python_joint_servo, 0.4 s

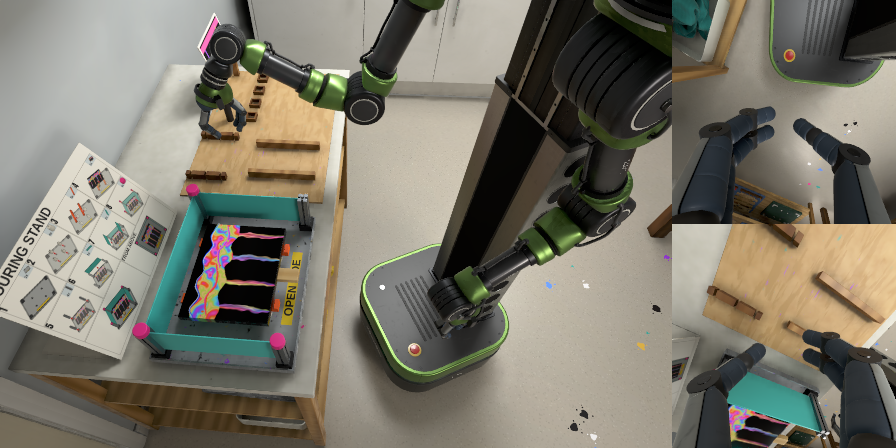R joints 26 13 107 19 -89 150, 533 -405 986, -6 -3 -100, -99 -16 6, 40, tips 0 -29 146, 12 28 147, -12 28 146. L joints 1 -31 94 -1 -100 -1, 147 223 672, 5 0 -100, -100 0 -5, 20, tips 0 19 145, 12 -18 146, -12 -18 146. Torso joints 687. Base. Camera 565 503 1748, -20 -54 -82, -93 37 -2
right.servo_j([0.445, 0.233, 1.871, 0.334, -1.550, 2.616])
right.gripper.move(0.040)
right.move_thumb(0.000, -0.029, 0.146)
right.move_index(0.012, 0.028, 0.147)
right.move_middle(-0.012, 0.028, 0.146)
left.servo_j([0.020, -0.542, 1.641, -0.012, -1.751, -0.019])
left.gripper.move(0.020)
left.move_thumb(0.000, 0.019, 0.145)
left.move_index(0.012, -0.018, 0.146)
left.move_middle(-0.012, -0.018, 0.146)
torso.move(0.687)
base.move(0.000, 0.000, 0.000)

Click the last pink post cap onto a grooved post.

right.servo_j([0.697, 0.149, 1.928, 0.419, -1.575, 2.477])
left.servo_j([0.019, -0.541, 1.640, -0.012, -1.751, -0.018])
left.move_thumb(0.000, 0.020, 0.146)
left.move_index(0.012, -0.018, 0.147)
left.move_middle(-0.012, -0.018, 0.147)
